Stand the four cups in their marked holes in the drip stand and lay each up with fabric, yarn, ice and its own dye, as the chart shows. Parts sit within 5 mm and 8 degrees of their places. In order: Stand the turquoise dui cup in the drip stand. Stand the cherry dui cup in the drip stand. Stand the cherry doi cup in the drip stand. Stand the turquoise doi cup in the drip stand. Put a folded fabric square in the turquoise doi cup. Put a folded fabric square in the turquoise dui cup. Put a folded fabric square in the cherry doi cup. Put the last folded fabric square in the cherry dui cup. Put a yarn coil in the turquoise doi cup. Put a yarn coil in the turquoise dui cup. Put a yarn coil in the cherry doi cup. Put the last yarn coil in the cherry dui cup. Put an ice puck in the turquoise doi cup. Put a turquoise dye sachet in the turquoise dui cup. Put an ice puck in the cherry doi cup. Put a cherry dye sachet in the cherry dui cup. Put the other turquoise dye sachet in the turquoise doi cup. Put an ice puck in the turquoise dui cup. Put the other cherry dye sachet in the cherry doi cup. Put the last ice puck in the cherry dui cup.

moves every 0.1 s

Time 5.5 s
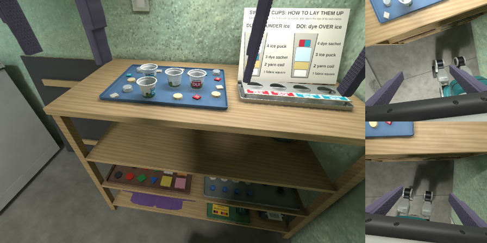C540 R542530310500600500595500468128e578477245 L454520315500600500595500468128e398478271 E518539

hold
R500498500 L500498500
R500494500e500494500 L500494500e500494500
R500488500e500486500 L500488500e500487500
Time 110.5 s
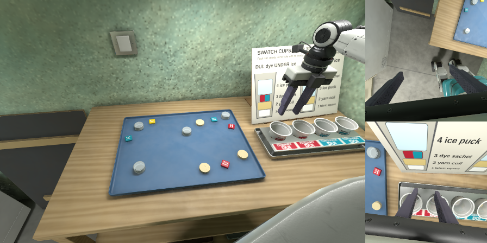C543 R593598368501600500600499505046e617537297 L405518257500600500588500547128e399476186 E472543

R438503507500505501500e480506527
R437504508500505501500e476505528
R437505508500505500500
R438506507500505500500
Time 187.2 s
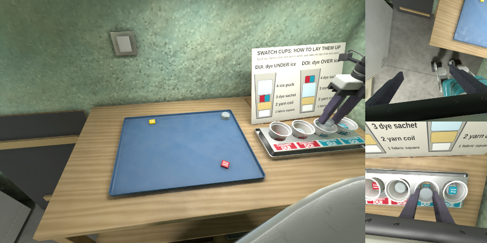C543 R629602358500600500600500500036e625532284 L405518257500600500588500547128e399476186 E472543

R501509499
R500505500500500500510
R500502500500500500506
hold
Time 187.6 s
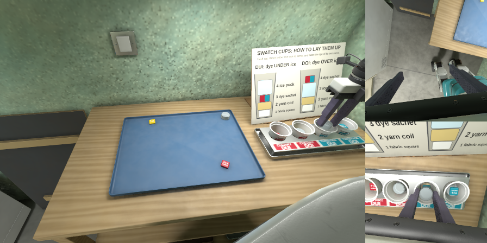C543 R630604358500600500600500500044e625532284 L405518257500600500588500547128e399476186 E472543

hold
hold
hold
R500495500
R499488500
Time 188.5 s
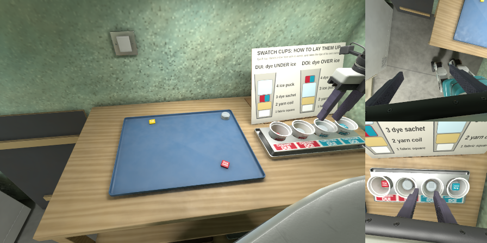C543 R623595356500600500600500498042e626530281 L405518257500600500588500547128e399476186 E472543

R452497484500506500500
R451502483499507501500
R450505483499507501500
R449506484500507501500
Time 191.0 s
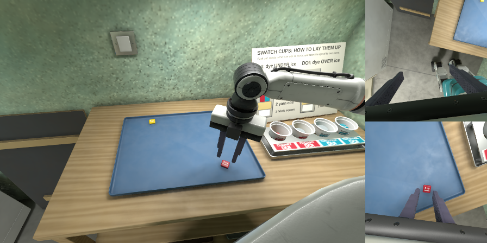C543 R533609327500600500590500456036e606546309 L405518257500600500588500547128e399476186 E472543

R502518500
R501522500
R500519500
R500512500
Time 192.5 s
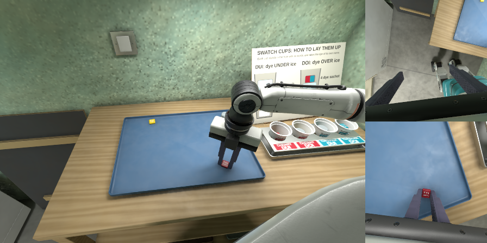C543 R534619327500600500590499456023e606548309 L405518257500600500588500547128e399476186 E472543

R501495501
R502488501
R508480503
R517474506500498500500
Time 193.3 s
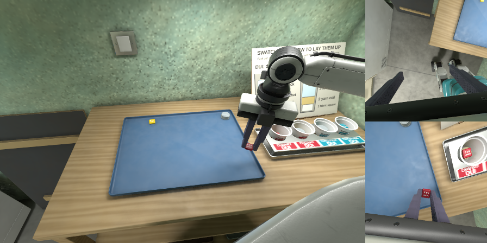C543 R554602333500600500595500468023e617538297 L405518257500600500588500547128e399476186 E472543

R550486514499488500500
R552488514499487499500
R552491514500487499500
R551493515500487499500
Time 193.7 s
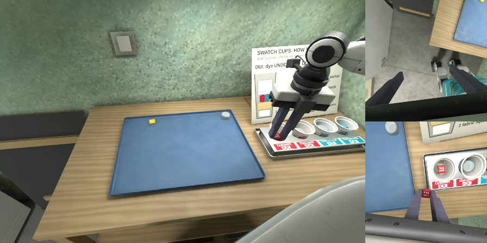C543 R573598338500600500599500484023e625531283 L405518257500600500588500547128e399476186 E472543

R551495518500488499500e506494484
R550497521500488500500e504500490
R547500524501489500500
R542502526501490499500
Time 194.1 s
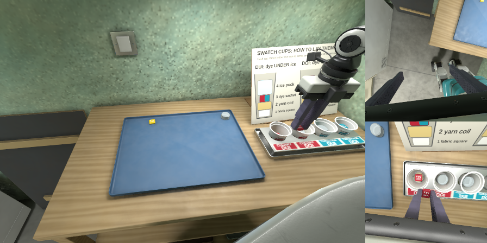C543 R597596348499600500600501504023e626530279 L405518257500600500588500547128e399476186 E472543

R534505524500492499500
R525507521500495499500
R516509514
R508509508501499499500
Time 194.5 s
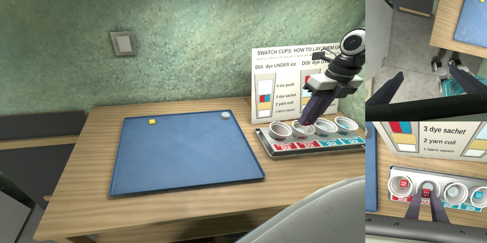C543 R607599356499600499600501510023e625531283 L405518257500600500588500547128e399476186 E472543

R504505504
hold
hold
R499500500
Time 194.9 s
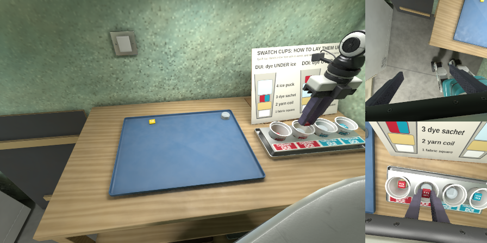C543 R608600356500600500599500510023e625531283 L405518257500600500588500547128e399476186 E472543

hold
hold
R501504499
R501507499
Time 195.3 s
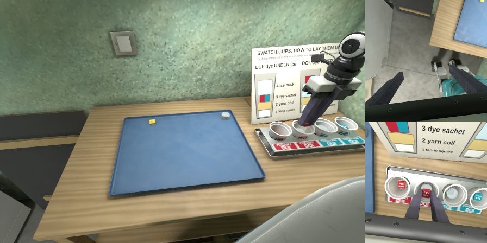C543 R608601356500600500599500510023e625531283 L405518257500600500588500547128e399476186 E472543

R501508499
R501507499500500500507
hold
R500501500
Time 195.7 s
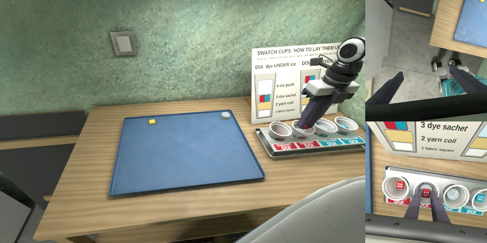C543 R608604356500600500599500510030e625531283 L405518257500600500588500547128e399476186 E472543

hold
hold
hold
R500495500
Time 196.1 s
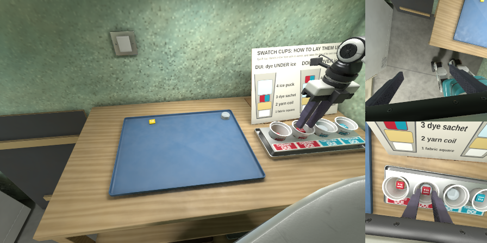C543 R608603356500600500599500510030e625531283 L405518257500600500588500547128e399476186 E472543

R498489501
R489485505500501500500
R477486510500504500516
R465491517500509500500
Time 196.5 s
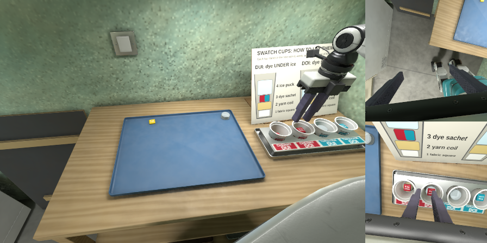C543 R601598359500600500600500506030e624532286 L405518257500600500588500547128e399476186 E472543

R457496521500515500500
R452500523500519500500
R451502523500522500500
R451504523500523500500
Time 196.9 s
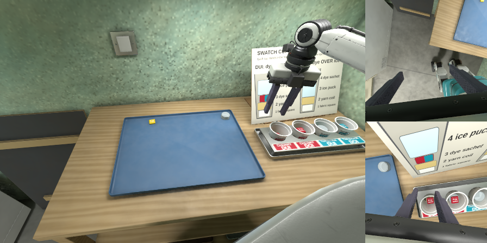C543 R581598369500600500597500476046e615539300 L405518257500600500588500547128e399476186 E472543

R452505523500524500500
R452507522500524500500
R452508522501523500500e465509529
R454509522501521500500e464507526
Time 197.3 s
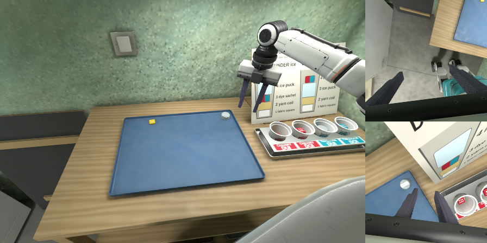C543 R560601379500600499583500444046e600545314 L405519257500600500588500547128e399476186 E472543

R457511521501518500500e464506523
R464513517501514500500
R472512513501509500500
R483511508501505500500
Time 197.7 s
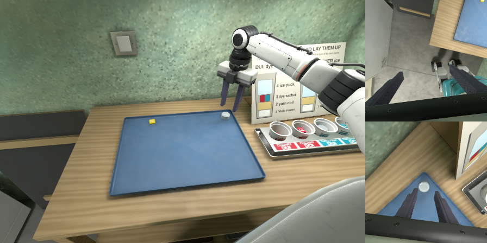C543 R545606386500600499571499430046e586547323 L405518257500600500588500547128e399476186 E472543

R492510504
hold
R499502500
hold
hold
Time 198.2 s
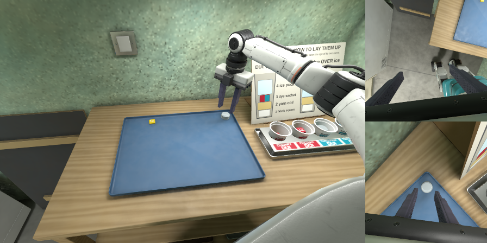C543 R544608386500600500571500429046e584548323 L405518257500600500588500547128e399476186 E472543

R500505500
R501511500
R501518500
R501522500
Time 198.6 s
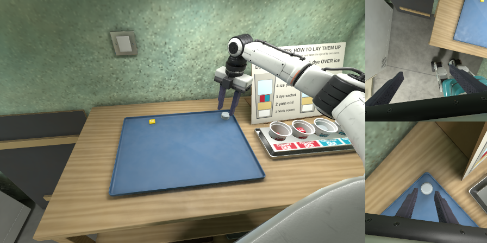C543 R544611386500600500571500429046e584550323 L405518257500600500588500547128e399476186 E472543

R500519500
R500512500
R500505500
hold
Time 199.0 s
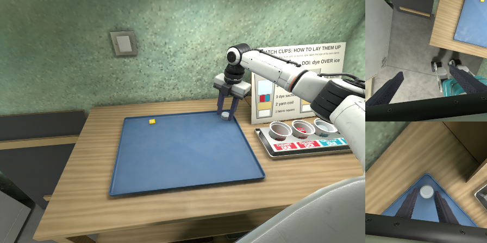C543 R544618386500600500571500429046e584552323 L405518257500600500588500547128e399476186 E472543

hold
R500500500500500500486
hold
hold
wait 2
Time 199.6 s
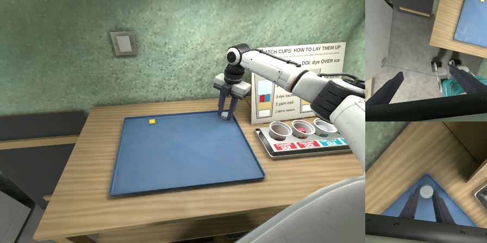C543 R544618386500600500571500429036e584552322 L405518257500600500588500547128e399476186 E472543

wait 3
R500495500
R500488500
R502477499
R506470495
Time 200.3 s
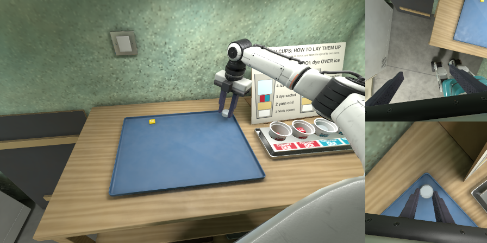C543 R545613386500600500571500429036e585551323 L405518257500600500588500547128e399476186 E472543

R516467487
R527469478e531486486
R535476471e539485479
R539483468
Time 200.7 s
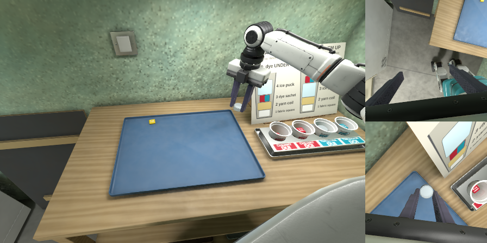C543 R555600378501600501571501429036e598545316 L405518257500600500588500547128e399476186 E472543

R541488466
R542492466
R541495466
R539498468
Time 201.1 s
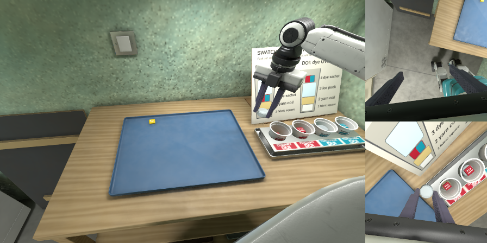C543 R573596363500600501571501429036e615539301 L405518257500600500588500547128e399476186 E472543

R533501473
R525504479
R516507487
R509508493499500500500
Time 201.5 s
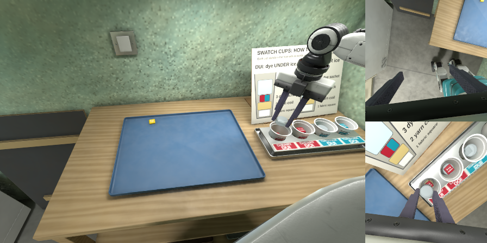C543 R584597354500600501571500429036e622534289 L405518257500600500588500547128e399476186 E472543

R504506497
hold
hold
hold
R500502500
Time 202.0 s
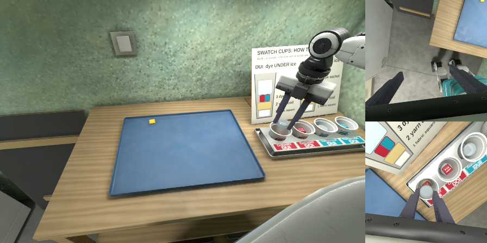C543 R585599353500600500571500429036e623533288 L405518257500600500588500547128e399476186 E472543

R500505500
R500508499
R500510499
R501508499
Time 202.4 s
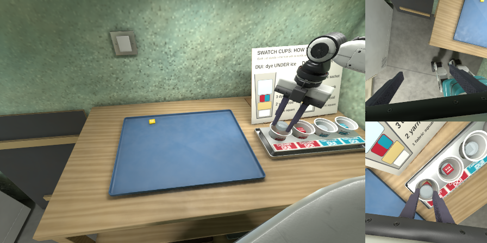C543 R585602353500600500571500429036e623533288 L405518257500600500588500547128e399476186 E472543

R501505500500500500510
R500502500500500500506
hold
hold
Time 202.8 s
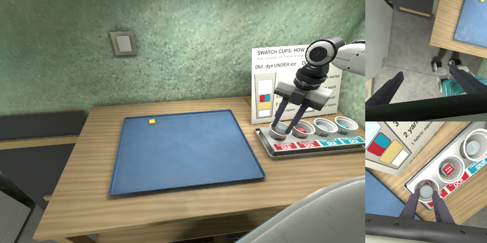C543 R585603353500600500571500429037e623533288 L405518257500600500588500547128e399476186 E472543

hold
hold
hold
hold
R499496500
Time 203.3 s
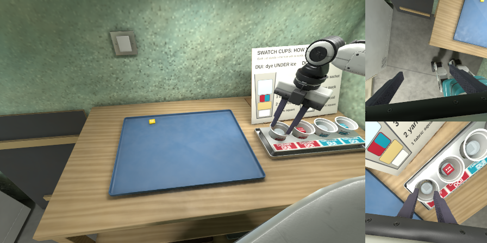C543 R585603353500600500571500429042e623533288 L405518257500600500588500547128e399476186 E472543

R496490500500500500540
R488484500500500500540
R480480499500500500540
R470478499500500500540
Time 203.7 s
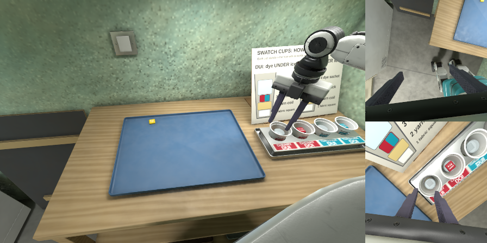C543 R580597352500600500571500429056e622534290 L405518257500600500588500547128e399476186 E472543

R461478499500500500540
R457480499500500500522
R458483499
R464488498
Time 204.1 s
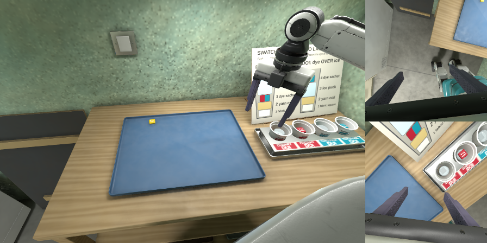C543 R563588352500600500571500429100e615539301 L405518257500600500588500547128e399476186 E472543

R471491498e484503519
R480494499
R487497500
R494499500
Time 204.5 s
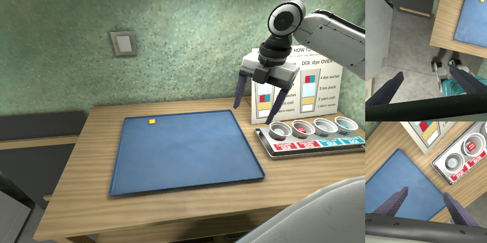C543 R553586352501600500571500429100e609540307 L405518257500600500588500547128e399476186 E472543

hold
hold
hold
hold
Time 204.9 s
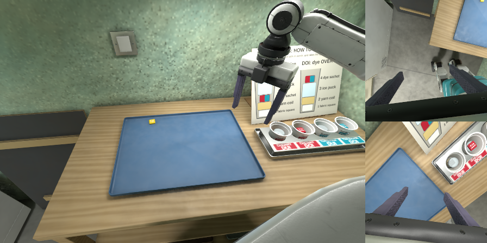C543 R553585352500600500571500429100e609540307 L405518257500600500588500547128e399476186 E472543

hold
hold
hold
hold
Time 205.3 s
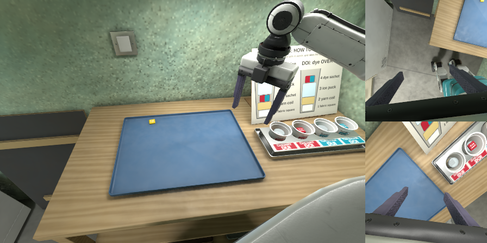C543 R553585352500600500571500429100e609540307 L405518257500600500588500547128e399476186 E472543

done
